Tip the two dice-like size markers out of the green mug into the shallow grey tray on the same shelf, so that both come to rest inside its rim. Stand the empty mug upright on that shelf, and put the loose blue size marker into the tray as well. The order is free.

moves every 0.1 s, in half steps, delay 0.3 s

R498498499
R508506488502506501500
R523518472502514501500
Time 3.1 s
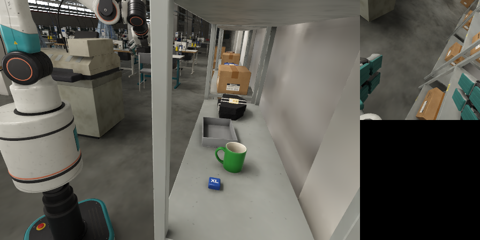C525 R457524510501561579596478515120e351434446

R537530455502522504500
R545538441502528504500
R547542430502532504500
R545542426501536506500
R542540427499536504500
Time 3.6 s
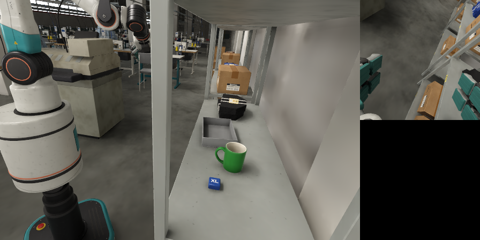C525 R465531501513559579598480500120e356434446

R539538425501536503500
R537536424501536503500
R537536424501536503500
R535536422499536502500
R535536422498536503500
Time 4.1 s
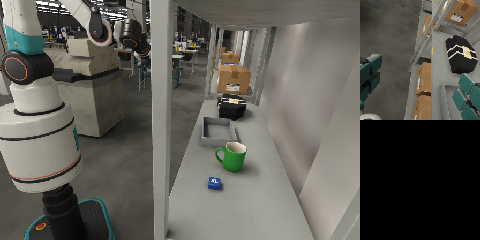C525 R477542482534558574594484469120e363435445

R535536420499536504500
R536536418501538503500
R534536417501538503500
R534536417499536502500
R534536417499536502500
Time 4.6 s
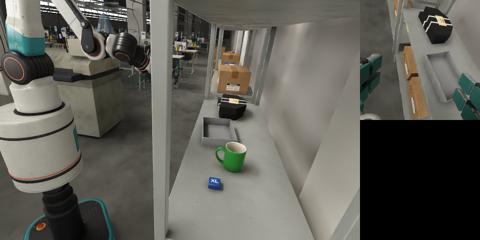C525 R487552460555559559579488439120e372436441

R534536414501536503460
R532536413502536501460
R533536411502538501460
R533538411501538503467
R531538410501536503500
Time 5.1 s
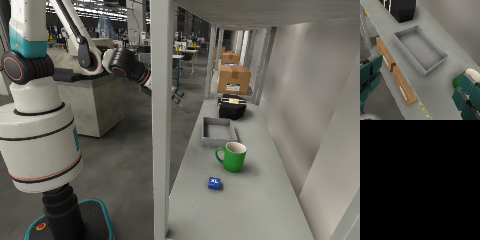C525 R498565434572559536551491414106e387442433

R531538410502534501500
R531540410503534499500
R533542411503536499500
R532542413503534502500
R533546416503532502500
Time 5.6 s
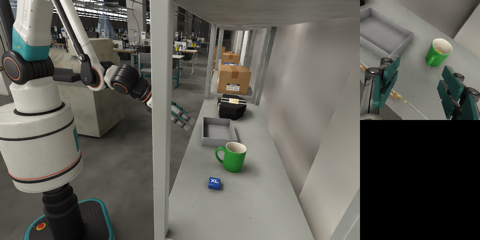C525 R508576409580559512519495402074e401450425

R535550420503532499500
R537552434503528499500
R537554448503524499500
R532548464501518498500
R523538480500512500500
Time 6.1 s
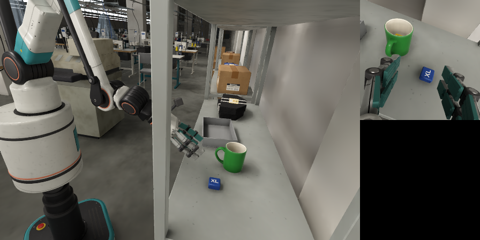C525 R519591387580559491490499401074e415463416

R513522492500508500500
R506508499
hold
hold
R497496501
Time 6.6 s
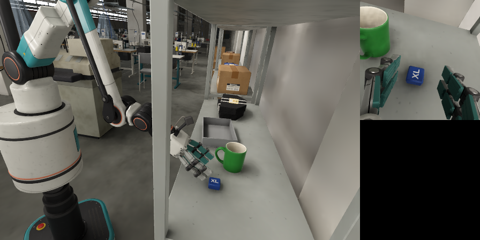C525 R525600381579559483479500402074e423471414

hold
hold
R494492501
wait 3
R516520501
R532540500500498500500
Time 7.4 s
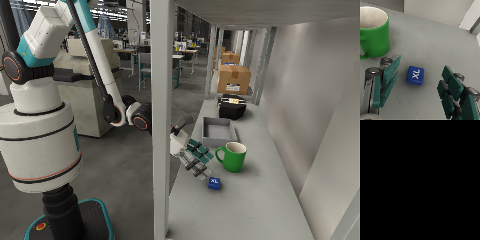C525 R524600381579559483479500402074e423471414

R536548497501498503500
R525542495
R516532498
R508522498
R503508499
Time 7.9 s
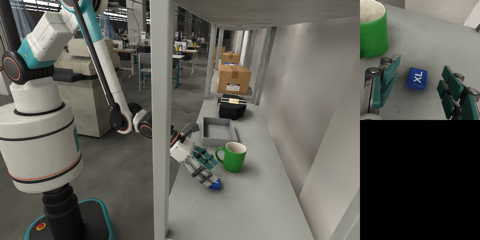C525 R530608381579560484480500402074e428479413

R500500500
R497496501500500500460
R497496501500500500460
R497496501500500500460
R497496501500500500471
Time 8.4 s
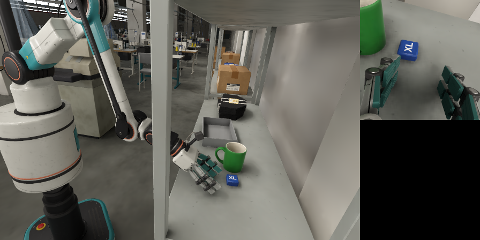C525 R533614380579560484480500402074e432484412

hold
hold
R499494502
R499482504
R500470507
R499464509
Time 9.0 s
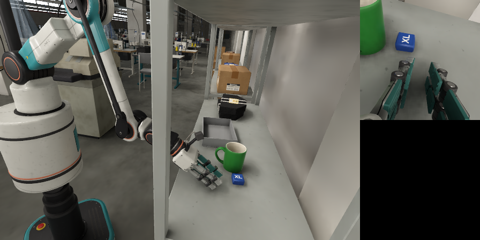C525 R533614380578560484480500402028e432484412

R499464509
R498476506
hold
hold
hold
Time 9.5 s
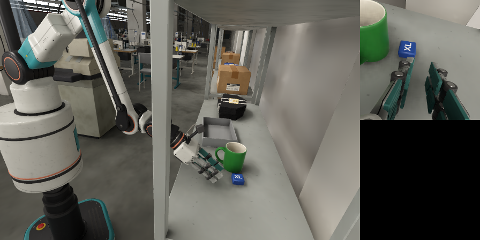C525 R534606382578560484480500402028e428478414

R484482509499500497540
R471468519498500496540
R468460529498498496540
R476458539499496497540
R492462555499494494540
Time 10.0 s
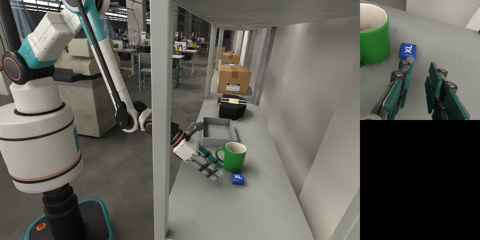C525 R532604383579559484480500402029e426475415

R506468567499494494540
R517476572499492494540
R522480568500490493529
R523490552500492493500
R525498534500494493500
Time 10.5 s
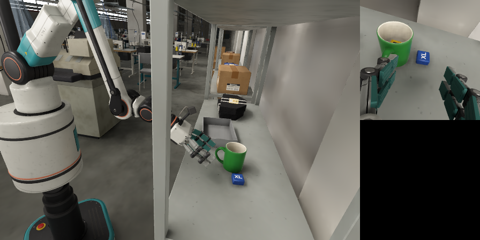C525 R529595396582556486484499401091e423468422

R528508519501494496500
R524512507
R514508500
R503500499499498497500
hold
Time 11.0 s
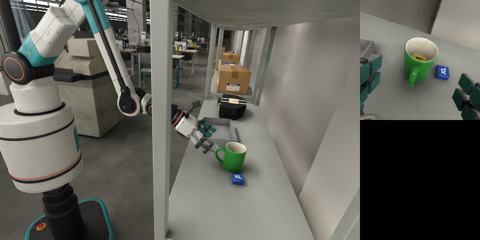C525 R536594408585552492491500400120e427471427

R496496499500500500500
hold
hold
R517510500
R540524498
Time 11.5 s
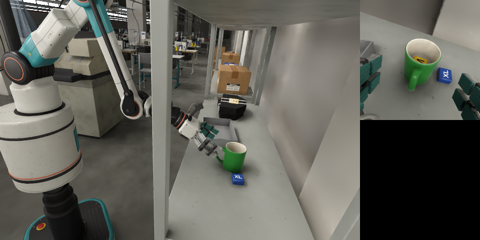C525 R539596408586551493492500400120e428472426

R551532496
R550532497
R542526499
R533520498
R523516498
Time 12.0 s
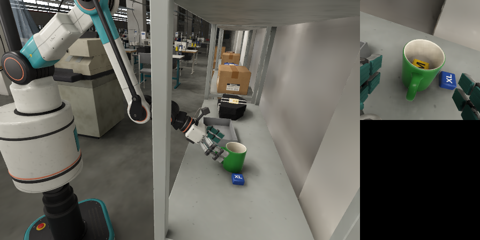C525 R548602407585551493492500400120e434481426

R516510498502500501500
R507504500
hold
hold
R497496501498500499460
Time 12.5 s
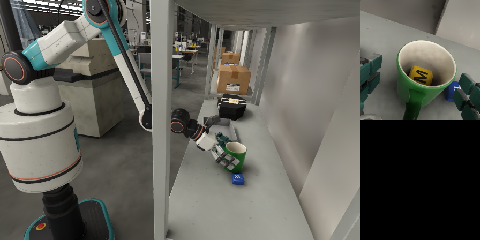C525 R556608407585552493492500400120e438487426

R497496501500500500460
R497496501500500500460
hold
R497496501500500500460
R497496501500500500484
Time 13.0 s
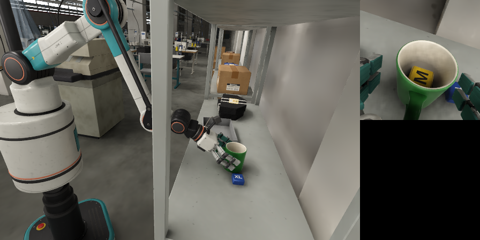C525 R556608407585552493492500400106e438487426

hold
hold
R497494501
R497482505
R497468508
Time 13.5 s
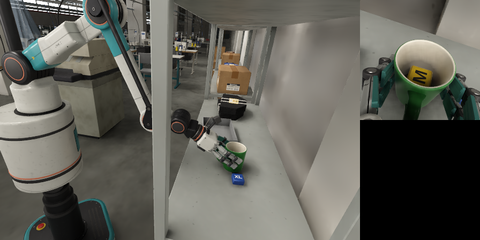C525 R556608407585552493492500400077e438487426

R496460509
R496462509501500498500
R497474505
hold
hold
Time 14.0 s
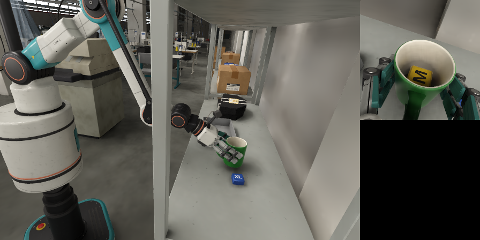C525 R556602408585552493492500400077e436483427

hold
R497486512490496501500
R498478525478490500500
R498472532471488500500
R497470537468486500500
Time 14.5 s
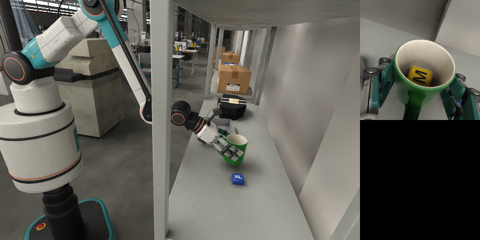C525 R556600409585552493492499400077e435481427

R498472539468486500500
R499474540467486499500
R498474539466484501500
R497474541466484501500
R497478541466486501500
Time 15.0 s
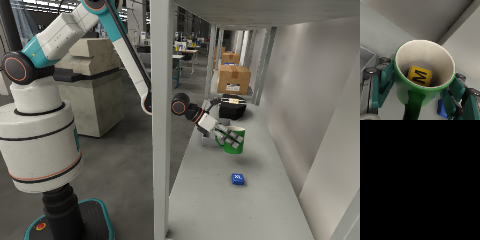C525 R556594418586550489505471405077e433477434

R498480542467486502500
R498480542467484502500
R497482541467484499500
R498484542467486499500
R498486542466486501500
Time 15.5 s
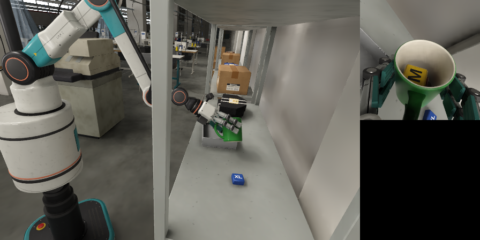C525 R556589430587547485519441421077e431473441

R497488544466484501500
R497490544467486499500
R499494545466486501500
R497500544467486502500
R497504541467486502500
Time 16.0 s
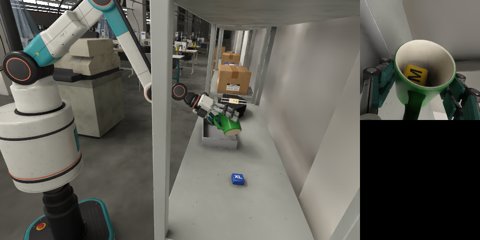C525 R556586442589542484529419448077e431473448

R498508542466486501500
R499514540466486501500
R499516538466486501500
R498516532466488501500
R500514529466490501500
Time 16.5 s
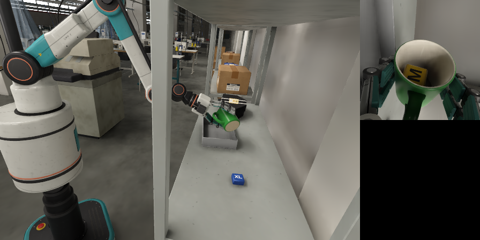C525 R556589455591537482535408485077e433477457

R501510527464488500500
R500508524464488500500
R500502524464490500500
R502496523464490500500
R502494523465490498500
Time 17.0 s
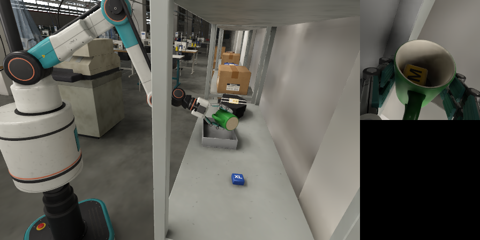C525 R557594463593531481535409522077e437484463

R502494523465488498500
R503494521465490498500
R502496518465490498500
R503498517468490498500
R504500512471492497500
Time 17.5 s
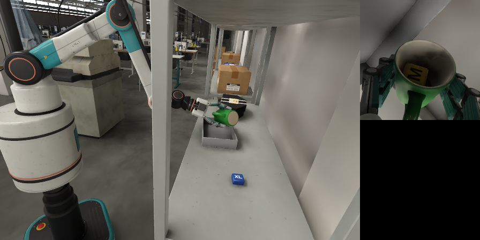C525 R558594468595525481531421552077e438488466

R503500509477494499500
R502498508484496499500
R499496504491498499500
hold
hold
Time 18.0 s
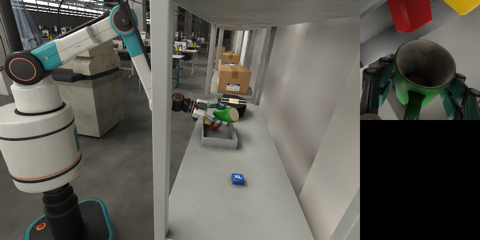C525 R560594472597518482525439575077e440493468

hold
R497496501
hold
R497496501498500499500
hold
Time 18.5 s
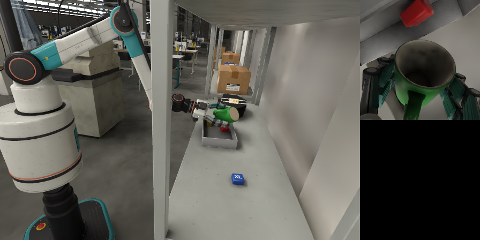C525 R560594472597518482525439576077e440493469

R497494498501500498500
R491486484510502499500
R485478468522506500500
R484476453529508500500
R486476445533510501500
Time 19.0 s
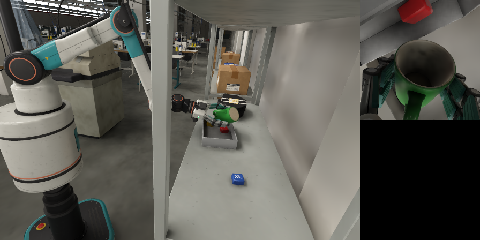C525 R560594472597517482525438575077e441493469

R491478441534512499500
R495478439534512499500
R498482438534512499500
R500486435533514498500
R502488436534514496500
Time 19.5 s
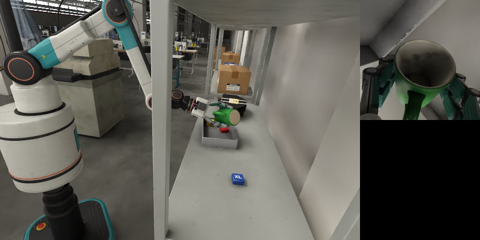C525 R557589456595525480531418547077e437483459

R504490437534514496500
R505490436532514495500
R505492436532514495500
R506494437534514496500
R505496436534514496500
